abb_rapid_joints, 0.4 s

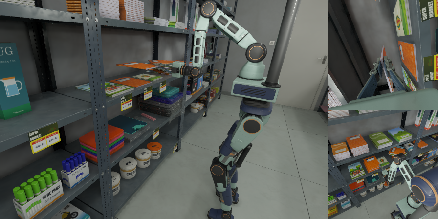R joints -5 50 16 133 15 -97 79, 606 113 1069, 100 0 2, 2 1 -100, 7. Torso joints 428. Base. Camera -39 1193 1263, 44 -82 -38, -87 -49 5
MoveAbsJ [-5.1,50.5,16.0,133.0,14.9,-96.5,79.1], vmax, fine, tool0;
g_MoveTo 6.5;
Set_torso [428.2];
Set_base [0.0,0.0,0.0];

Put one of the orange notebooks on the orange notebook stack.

MoveAbsJ [-5.7,56.9,14.8,129.9,13.5,-100.2,80.0], vmax, fine, tool0;
g_MoveTo 0.0;
Set_base [0.2,-0.1,0.0];
